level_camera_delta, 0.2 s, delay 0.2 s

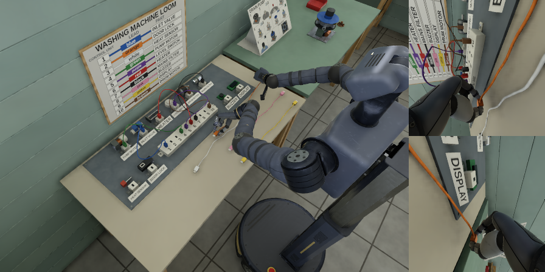R 381 1144 1248, 43 67 60, -81 -1 59, 4, tips 15 33 124, 16 60 125, 6 45 63, -10 41 57, -22 42 51. L 97 1154 859, -43 68 -59, 80 0 -59, 4, tips 12 -33 124, 18 -59 126, 6 -44 64, -10 -41 58, -21 -40 52. Base. Camera 1194, 2 81 58, 100 -3 0

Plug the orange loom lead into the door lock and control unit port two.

R483424480480505519496t502519494i503482493m500500500r499501499l500500500 L499436499522502480496t504482495i501518494m500499498r499499499l500499499 B500500500
